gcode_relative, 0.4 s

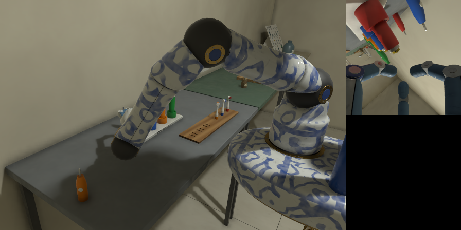R 545 91 921, 48 -88 -3, 44 22 87, 26, tips 0 -21 133, 18 11 132, -18 10 132. Base. Camera 41 739 1274, 46 -79 -41, -86 -51 4

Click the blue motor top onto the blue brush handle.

G91 G1 X-9.2 Y17.1 Z0.7
